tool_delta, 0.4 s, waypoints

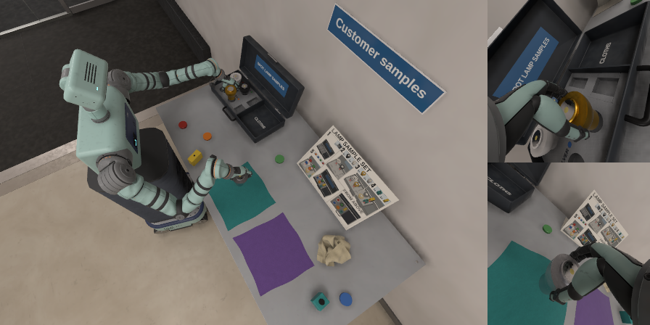R -36 1025 423, 0 100 0, 97 0 25, 63, tips 12 3 104, 18 78 105, 3 78 105. L -96 1098 1011, 1 100 0, -100 1 -8, 63, tips 13 -1 105, 18 -77 105, 3 -77 105. Base. Camera 1207, -1 90 44, 100 2 0

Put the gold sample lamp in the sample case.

R500500500500500500484t503521499i499483500m500491500 L500501505500500500485t501478499i500513500m500507499 B500500500
